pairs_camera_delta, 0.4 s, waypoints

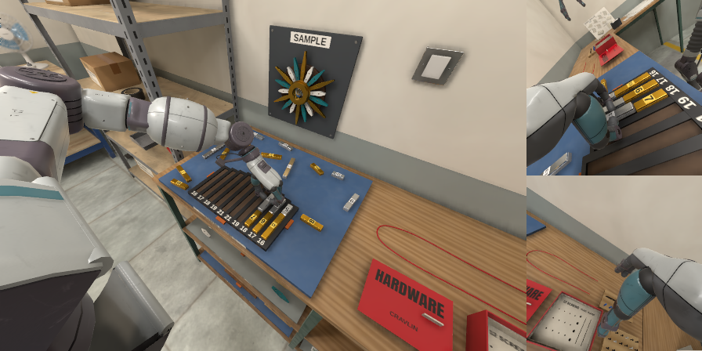R 606 207 218, 0 71 70, 63 -55 56, 119, tips 21 -14 152, 30 130 154, 6 130 155. L 21 91 729, 10 75 65, -81 -32 49, 5, tips 24 -40 133, 27 -75 135, 9 -56 79. Base. Head 39 44. Camera 619, 0 -72 -70

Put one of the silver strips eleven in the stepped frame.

R: position x=+0 y=+0 z=+0 | L: position x=-2 y=+8 z=+5 rotation rx=-1.0 ry=+1.0 rz=-1.2 grip=-5 thumb thumb_x=+0 thumb_y=-5 thumb_z=-2 index index_x=+0 index_y=+4 index_z=-2 middle middle_x=+0 middle_y=+0 middle_z=+0 | base forward=+0 left=+0 turn_left=+0.0
